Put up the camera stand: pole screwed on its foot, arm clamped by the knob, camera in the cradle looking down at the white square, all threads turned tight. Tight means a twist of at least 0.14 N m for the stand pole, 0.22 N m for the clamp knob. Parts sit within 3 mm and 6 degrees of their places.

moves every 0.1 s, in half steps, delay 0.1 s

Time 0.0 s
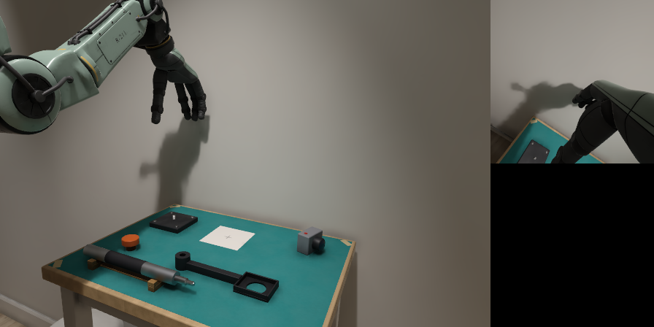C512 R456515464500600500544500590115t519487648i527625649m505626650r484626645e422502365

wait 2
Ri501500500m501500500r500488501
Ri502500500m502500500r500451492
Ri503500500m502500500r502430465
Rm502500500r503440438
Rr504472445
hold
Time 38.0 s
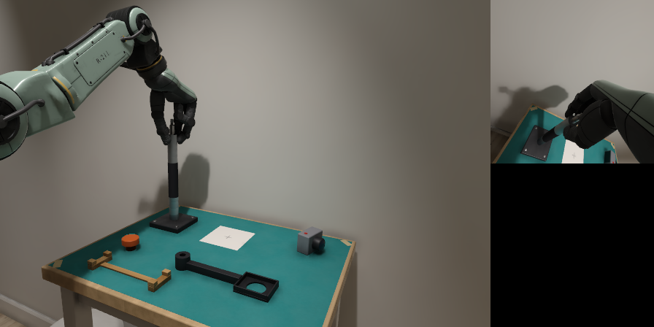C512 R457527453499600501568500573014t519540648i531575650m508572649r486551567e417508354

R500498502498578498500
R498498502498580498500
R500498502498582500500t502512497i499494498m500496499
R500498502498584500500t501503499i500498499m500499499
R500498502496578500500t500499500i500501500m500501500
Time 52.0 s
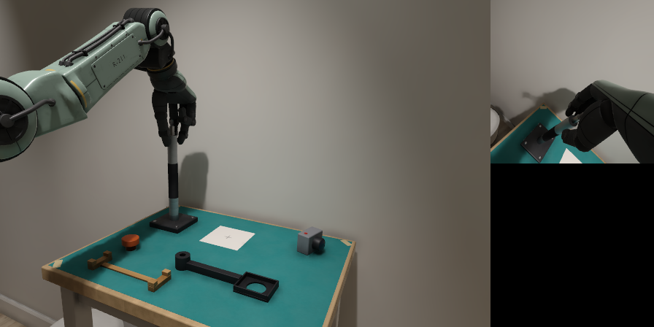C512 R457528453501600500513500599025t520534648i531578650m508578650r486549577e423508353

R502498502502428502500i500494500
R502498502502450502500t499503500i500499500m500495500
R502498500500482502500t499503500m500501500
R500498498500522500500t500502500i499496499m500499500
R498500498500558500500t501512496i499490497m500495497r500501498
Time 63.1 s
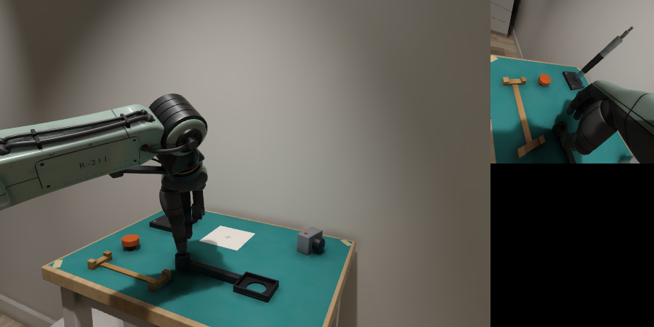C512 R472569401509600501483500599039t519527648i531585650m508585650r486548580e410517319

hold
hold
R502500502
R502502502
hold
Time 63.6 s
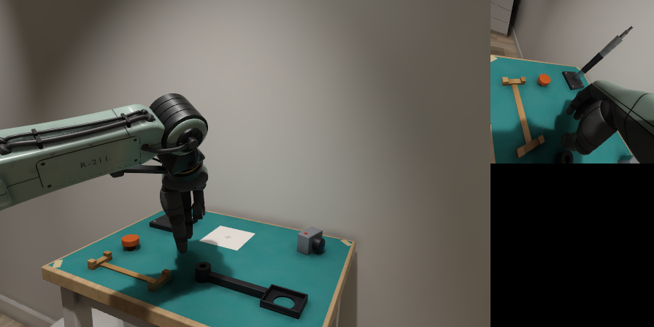C512 R473569401509600501484500599039t519527648i531585650m508585650r486548580e410517319

hold
R514500484502500488500t500498500i500501500m500502500
R531502469503500476500t500496500i500503500m500504500
R541502459505500472500
R545502457505500470500
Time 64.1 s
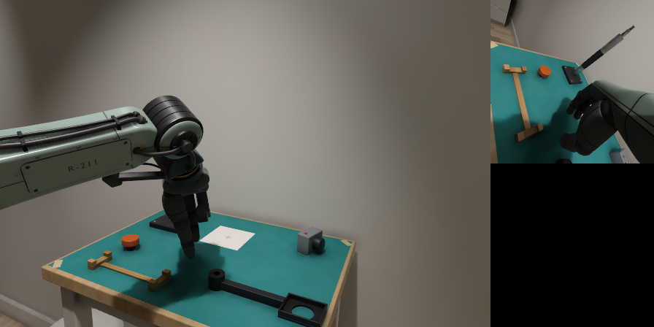C512 R479569396523597504484500599045t519524648i531588650m508588650r486548580e406517316

R537504461505502468500i500501500
R529502471505502470500
R514500482503502482500
R504500494502500492500
hold
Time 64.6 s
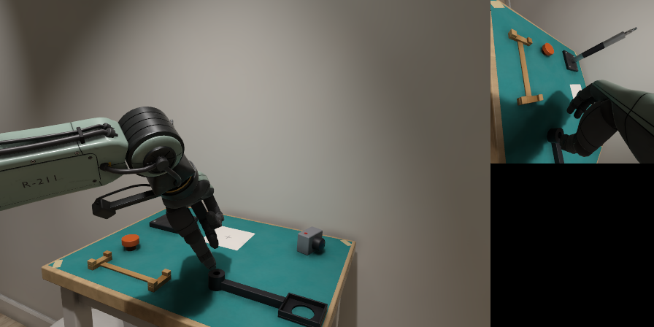C512 R486569389542591507485499599046t519523648i531588650m508589650r486548580e399517311

hold
R512512486498500500500
R525524475t500501500i500498500m500499500
R519528481t500502500i500499500
R506528494t501511499i500495499m500495499r500501498
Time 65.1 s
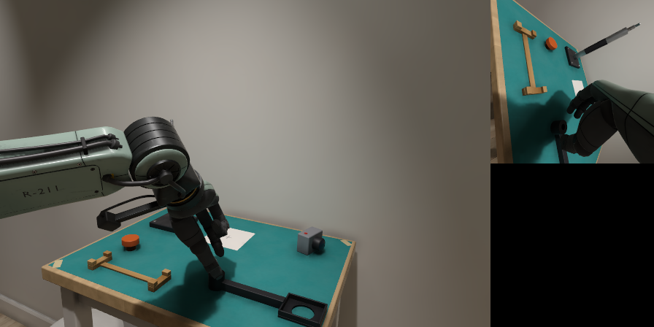C512 R490573386542591507484500599044t519524648i531587650m508588650r486548580e400517312

R500526500t500502500i500498500m500498500r500501500
R500524500498498500500t500504500i500497500m500498500r500500499
R500518500t501510498i499493499m500494499r500500497
R500510500t500500501i500498500m500498500r500500501
Rt500504500i500498500m500498500r500500501
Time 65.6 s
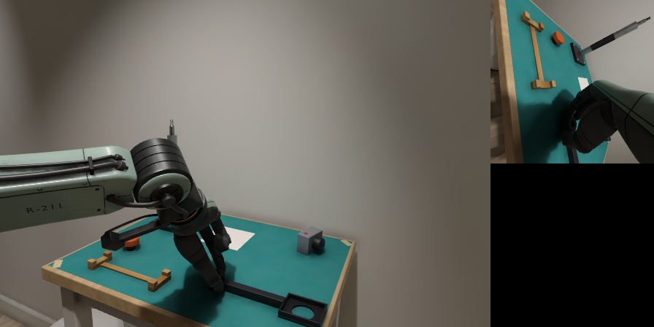C512 R490579386542591506484501599027t520535647i530580649m508582649r486549578e400517312

R498502500t499495501i501503501m500501501r500500502
Rt500499501i501501501m500500501
Rt500502501i501497501m500496501
R500502500t500505500
R500504500500500502500t500506500i500495500m500495500
Rt500506500i500493500m500494500
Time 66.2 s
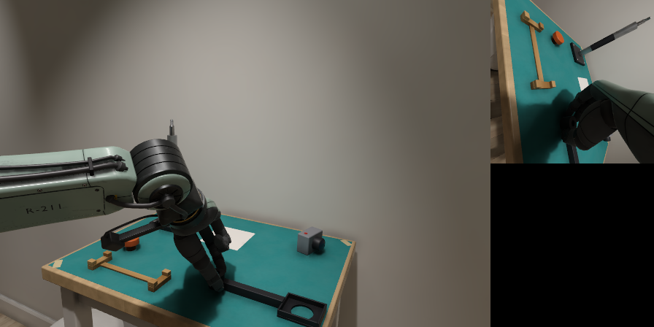C512 R490579386542591507484500599025t520535649i531579650m508579650r486549579e400517312

Rt500501500i500498500m500494500
Rt500507498i500496499m500497499
Rt501518494i499491497m500494496r500500497
Rt503528490i498487495m499490494
R498504498t503529490i498485495m499487494r500500496
R498502498i498484495r500500497
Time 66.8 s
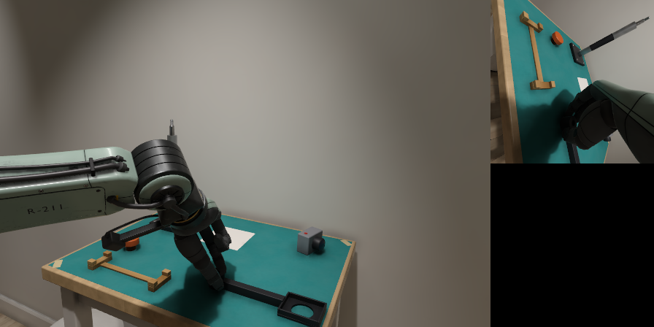C512 R490579386541591507484500599021t520537648i531577650m508577650r486549577e400517312

R500492498r500500497
R500476498r500500497
R500446500t502521493i498488496m500490496r500501497
R500430500t502519494i498489497m500491497r500501497
R500452500t503522492i498488496m500490496r500501497
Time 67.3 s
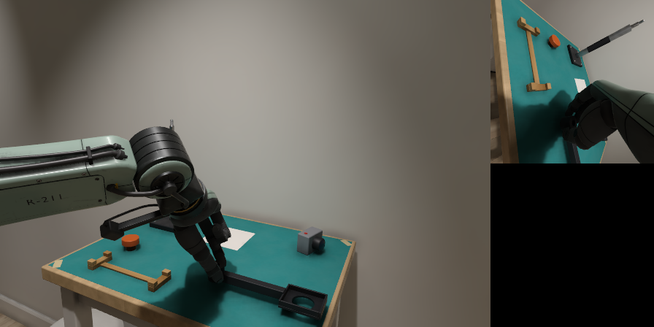C512 R490571386541591507484500599020t519537649i531577650m508576649r486549572e400517312

Rt503525491i497487496m500488495r500501497
Rt504528490i497485495m499487494r500501497
Rr500501498
Rm499487495r500501499
R500498500
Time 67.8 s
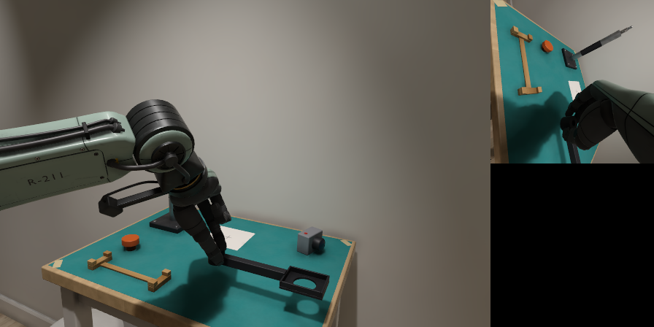C512 R490567386541591506484500599020t519537648i531577650m507576649r486551568e400517312

R496486506
R492462516
R485440530
R477424545
R470418557
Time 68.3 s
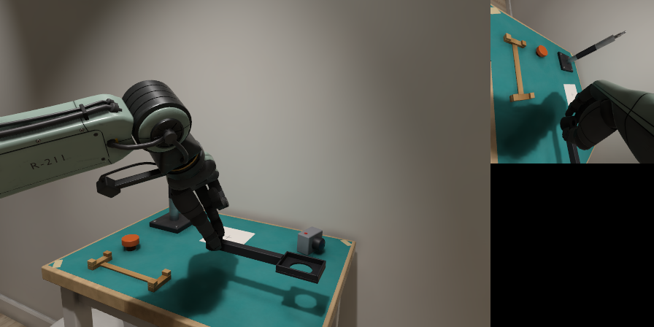C512 R487557390541591506484500599020t519537648i531577650m507576650r486551567e402517313

R468418563500498500500
R468420565
R468420565
R466422567500498500500
R464426569
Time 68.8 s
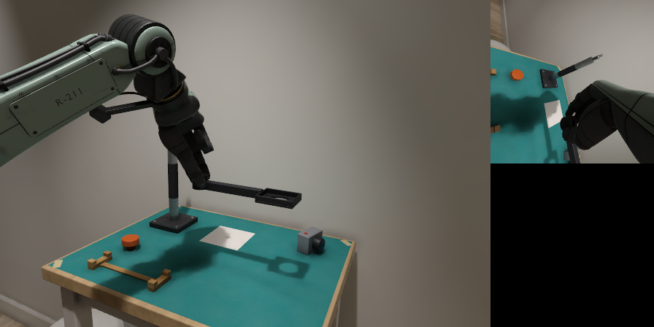C512 R478534408541591506483501599020t519537648i531577650m507576650r486551567e411517322

R464428573502498500500
R464430575
R462432575500498502500
R462436577500496502500
R460442583
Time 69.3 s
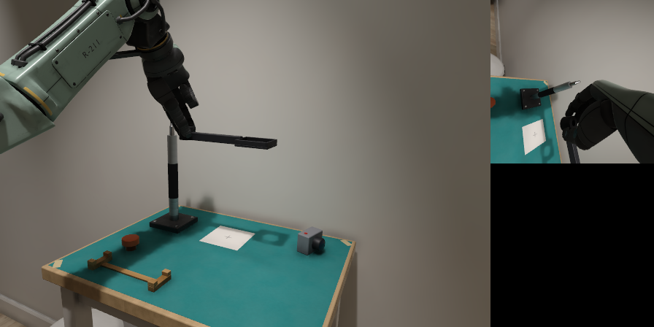C512 R468515429541591507481501598020t519537648i531577650m507576650r486551567e420513341

R458450587
R460464583502496500500t503525492i498486496m500489496
R464482573t503526491
R474504553t503528490i498485495m500488495
R487524526502498500500
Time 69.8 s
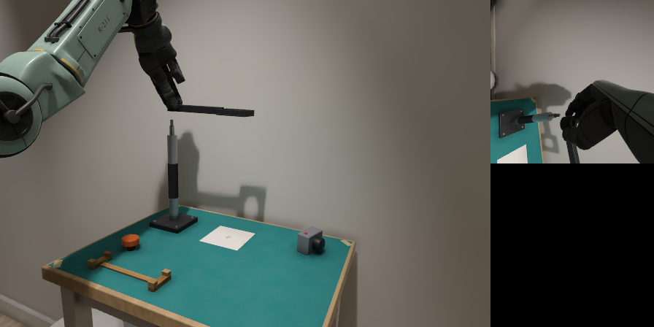C512 R457505451541591508479501598020t519537648i531577650m508576650r486551567e421506357

R498526506
R500514498t503525492i498486496m500489495
Rt503520494i498489497m500491496
hold
hold
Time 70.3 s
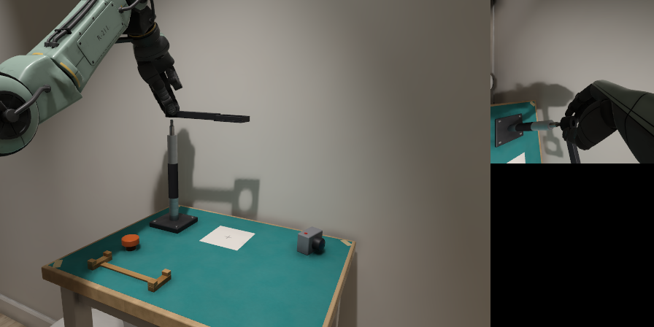C512 R456509453541591509478500598021t519537649i531577650m508576650r486551567e420507356

R500504500500500498500
R500510498502502496500
R500518498
R498526498
R500530500
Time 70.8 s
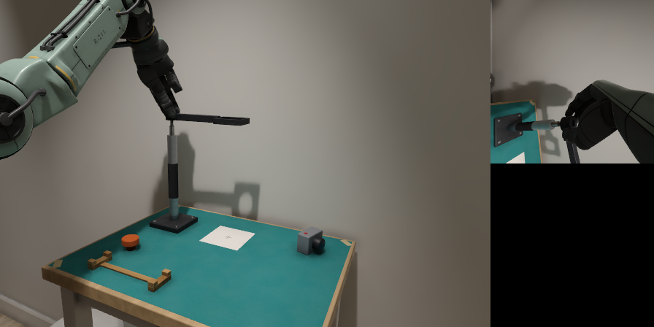C512 R457512453542590510479499598021t519536649i531577650m508576650r486551567e418509353

R500532500
R500532500
R500528500
R500516500
hold
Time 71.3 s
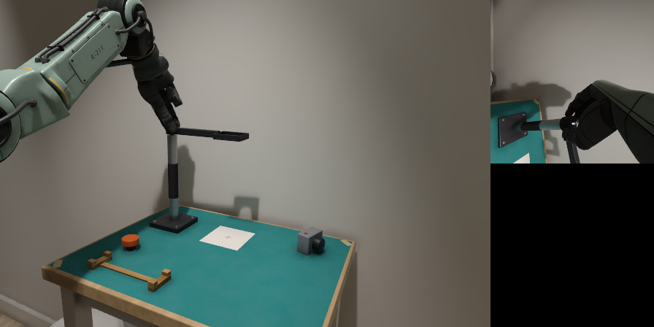C512 R456520453542590510479499598021t519537649i531577650m508576650r486551567e417510349

Rt503522493
Rt503524492i498487496m499489496
Rt504528490i498485495m499487495
R500502498500498500500
R500500498500496500500m500488495
hold
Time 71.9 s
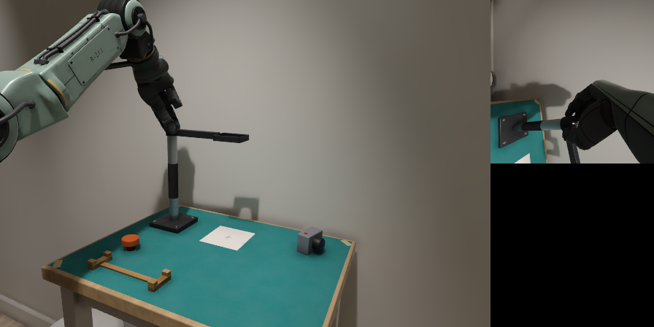C512 R456520453542590510478499598020t519537649i531576650m508576650r486551567e417510349

Rt503521493i498489496m500491496
Rt501507498i499496499m500497499
Rt500499500i500501500m499500500
Rm499500500
Ri500501500m500501500
Rt500499500
Rt500497500i500503500m500503500
Rt500493500i500507500m500507500r500499503
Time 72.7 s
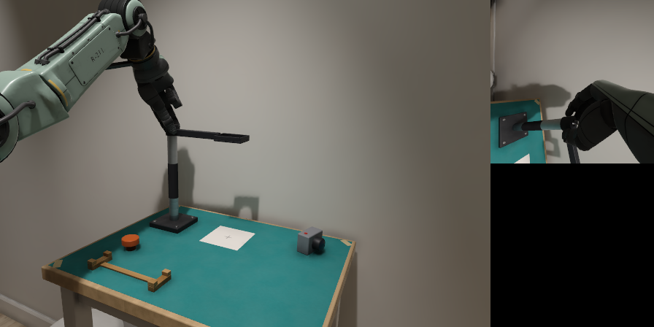C512 R456520453542590510478499597026t519534649i531579650m508579650r486551567e417510349

Rt500493500i499508500m500509500r500497507
Ri499504500m500504500r500497508
Rt501499500r500498507
Ri500499500r500500505
R500496500500498500500t500499500i500501500m500501500r500500504
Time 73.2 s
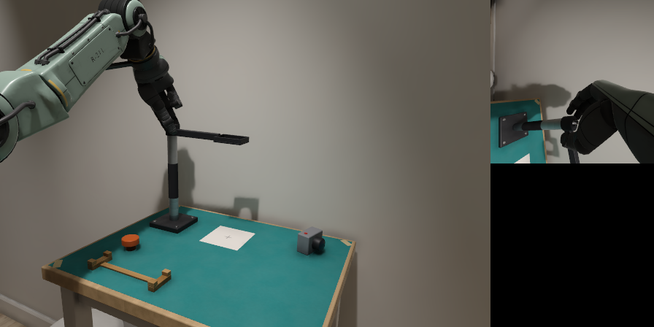C512 R456520453542590510478499597039t519528649i531586650m508585650r486548577e417510349

R494476498498496502500t500495500i500504500m501505500
R486456494496492504500t500493500i500506500m501506500
R477460479494482506500
R471478463492472510500
R469502451490468512500
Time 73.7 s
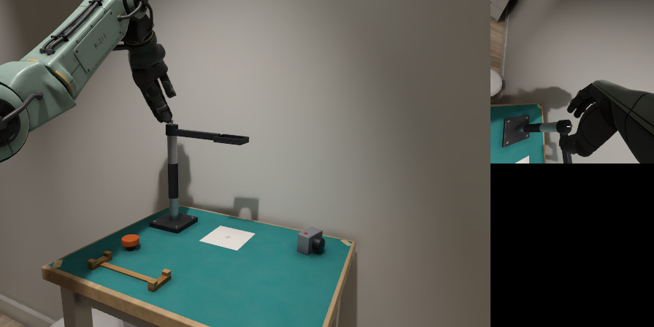C512 R451513448536592512464502593051t519521649i531591650m509591650r486548580e419509351

R468522445488466512500
R470544443488466514500
R474560443488466514500
R480576443488466514500
R486586446488466514500
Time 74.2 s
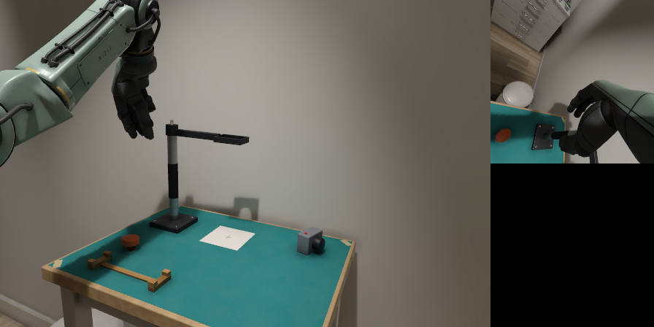C512 R443526433522597512436505576051t519521649i531592650m509591650r486548580e419512342

R491592452488468512500
R493594456488468512500
R497596462488468512500
R501594470490468512500
R505586476490466512500
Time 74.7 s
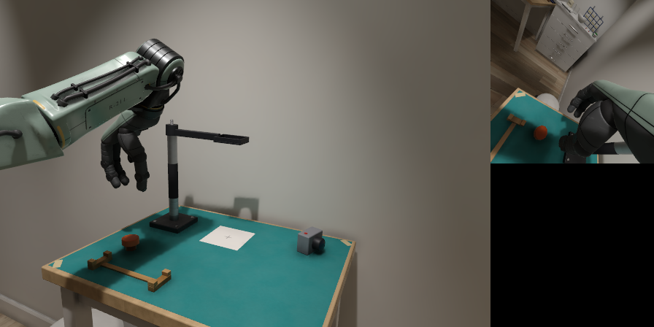C512 R441552421508600506414503552051t519521649i531592650m509591650r486548580e419514337

R504574484490468512500
R504562492492476508500
R502546496494484504500
R498524498
R498506500
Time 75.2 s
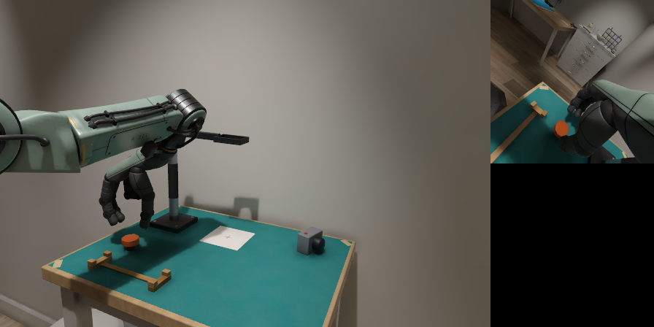C512 R441567419500600500406500533051t519521649i531592650m509591650r486548580e423511342

hold
hold
R502522500
R502544500500500502500t500503500i500498500m500498500
R500544500t500504500
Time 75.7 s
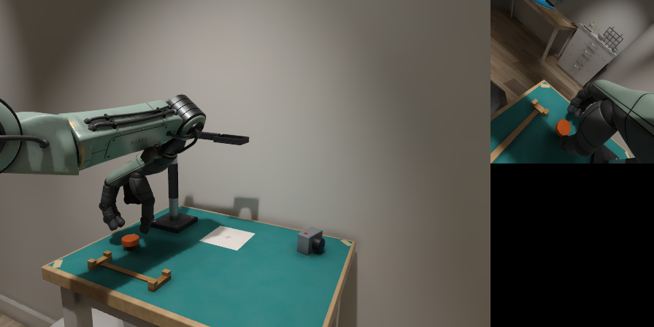C512 R441572418500600500406500533051t519521649i531591650m509591650r486548580e423511343

R500532502t500509499i500496499m499496499r500500498
R500518500t500503500i500497500m500497500r500501500
R500508500t500503500i500498500m500498500
R500504500t501509499i500495500m500495499r500500498
Rt500499500i500499500m500499500r500500501
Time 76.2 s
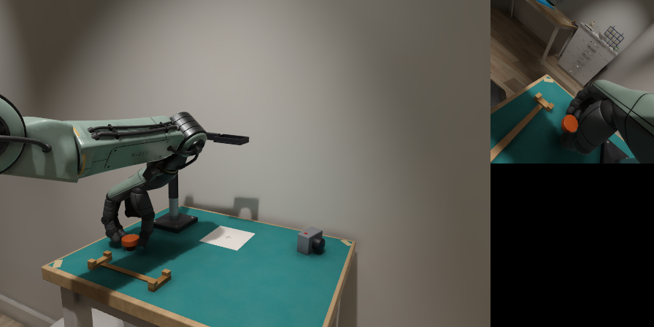C512 R441578419499600500406500533038t520529648i531586650m508586650r486549579e424511343

hold
Rt499499500i500498500m500498500
Rt500503500i500496500m500495500
hold
Rt500503500i500496500m500496500
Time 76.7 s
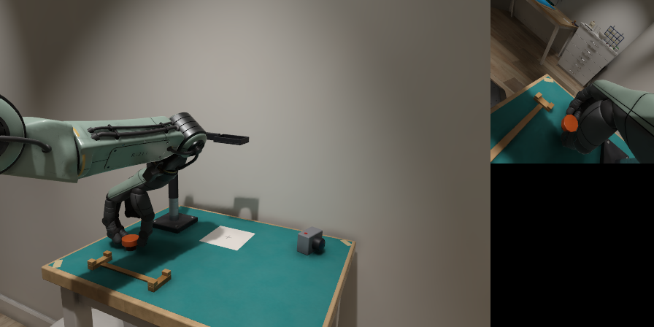C512 R441578419499600500406500533033t520530648i531583650m508582650r486549580e424511343

Rt500498500i500495500m500501500
Rt500499500i500501500m500499500
Rt501509498i499497499m500496498r500500498
Rt502519496i499494498m500492497r500500496
R500494500t501511498i500495499m500495498
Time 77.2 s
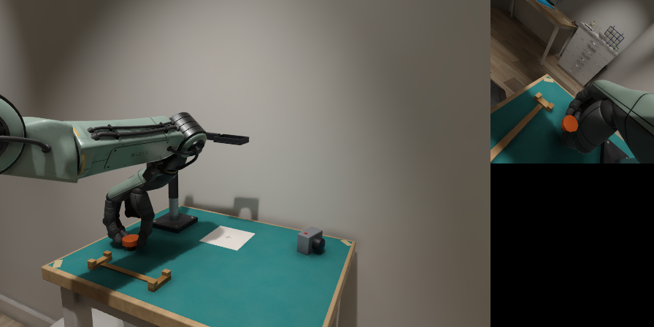C512 R441578419499600500406500533030t520532648i530581650m508580649r486549578e424511343

R500482500t500511497i500494498m499494498r500500496
R500468500t501514497i499492498m499492498r500500497
R500456498t501515496r500500497
R500462500t501517496i499492498m500491497r500501497
R500484500t501519495i499491498m500490497r500501497
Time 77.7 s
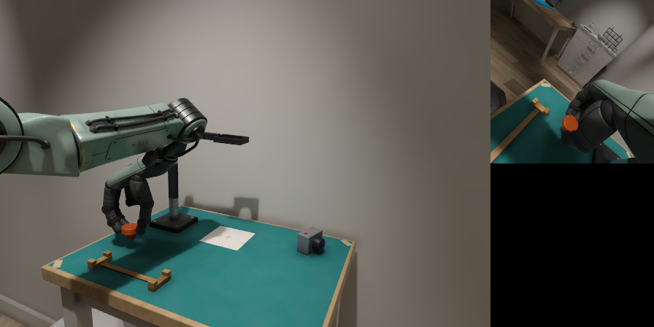C512 R441569419500600500406500534029t520532648i531580649m508580649r486549573e423511342

Rt501520495i499490498r500501497
R500500500r500501497
Rt502521494m500489496r500501497
R500486502500502500500i498490497
R502464504502504500500t502522494i498489497r500501498
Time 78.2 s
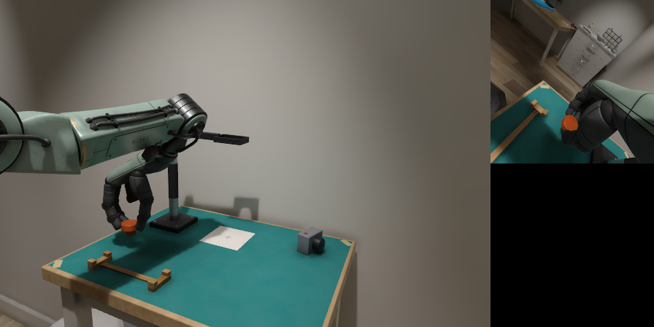C512 R441567419499600500406500534029t519532648i531580650m508580650r486551568e423511343

R506442510504508500500
R507424518506512502500t502523494m499488496
R511412526508514502500t502523493m499488495
R513408528508516502500
R515408532506518502500
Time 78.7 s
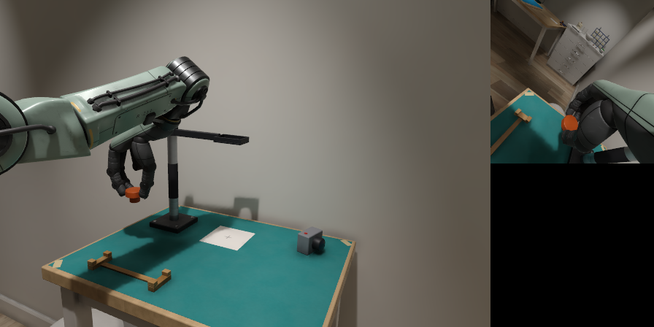C512 R444546424499600506411496545028t519532648i531580650m508580649r486552567e425510344

R515410534506518502500
R517412536506518500500
R519414541506520500500
R519416545506518502500
R521418547504518502500
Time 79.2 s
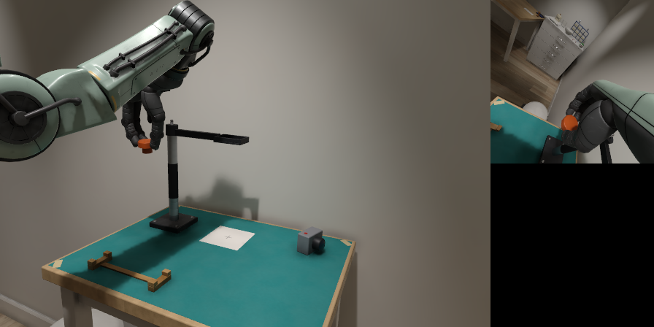C512 R449522435499599512420492560028t519532648i531580650m508580649r486552567e432506353

R525422553500518502500
R528428559496516502500
R528444561492512500500
R526470559484508500500
R521496543484504500500
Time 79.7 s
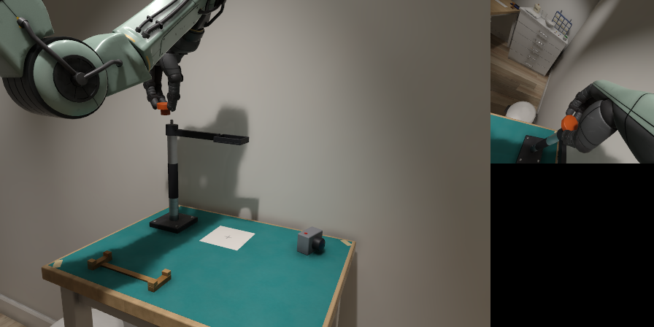C512 R456505451500600505429497570028t519532648i531580650m508580649r486552567e441493369

R509518520490500500500
R502522504
hold
R500502498
hold
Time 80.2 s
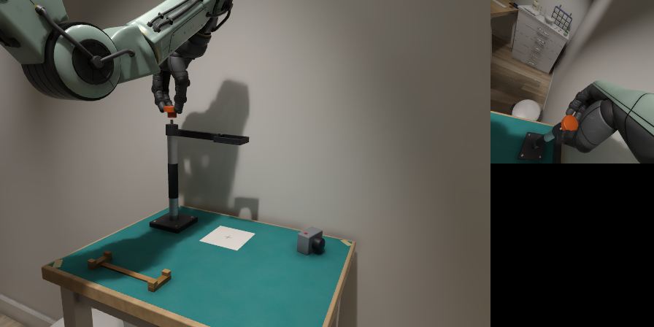C512 R457508453500600500429500570028t519532648i531580650m508580649r486552567e441491372

hold
hold
R498502500
R496504500
R498508500
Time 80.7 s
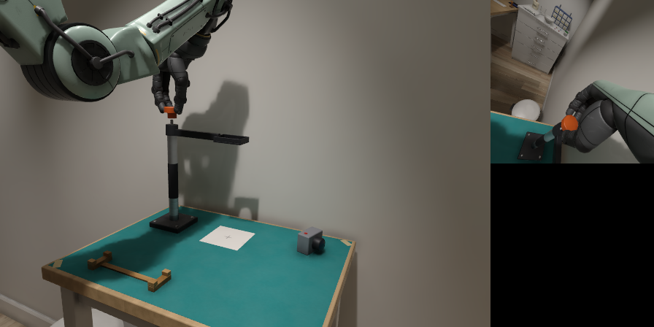C512 R457509453500600500429500570028t519532648i531580650m508580649r486552567e441491372

R500512500
hold
R500502500
hold
hold
R500504498t502525492i499488496m500488495
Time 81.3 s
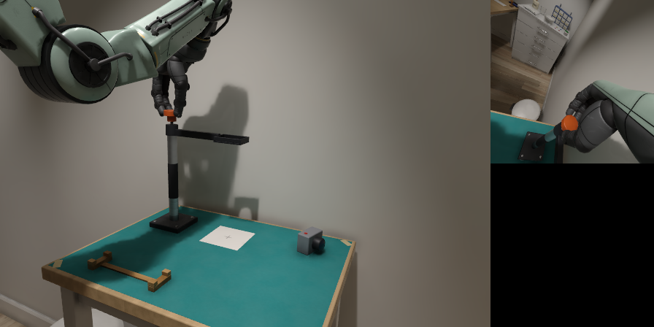C512 R457510453500600500429500570028t519532648i531580650m508580649r486552567e441491371

R502508498500506500500t501523493i499488497m500488496
R502506498500538500500t501520494i499490497m500490496
R500504498498572500500t501517496i498492498m499492497
R500504498500586500500t501515496i498493498
R500504498500588498500t501514497
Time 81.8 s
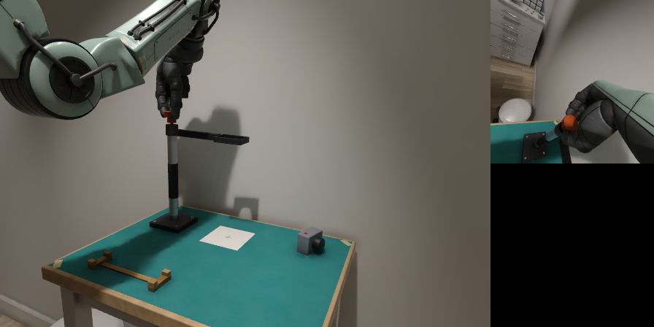C512 R457511453499600500466500594029t519532648i531580650m508580649r486552567e434499364

R500504500500586498500m500492498
R500504500500584500500t502514497
R500504498500584500500
R500504498498584498500
R500502500498584498500
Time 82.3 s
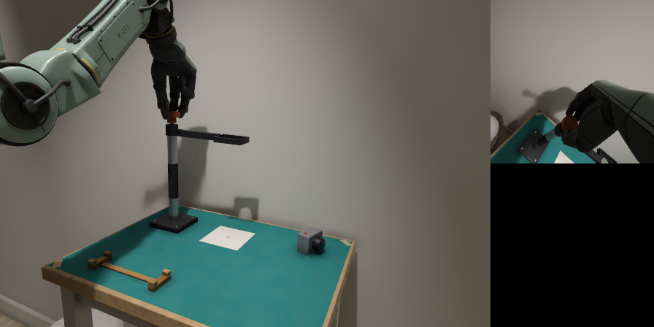C512 R457511453499600500545500590029t519532648i531580649m508580650r486552567e422505360

R498502500500584500500
R500502498500586500500
R500502500498586498500t501508498i500496499m500496498
R498502500498588498500t500501500i500499500m500499500
R498500500498566498500t499500500i500501500m500501500
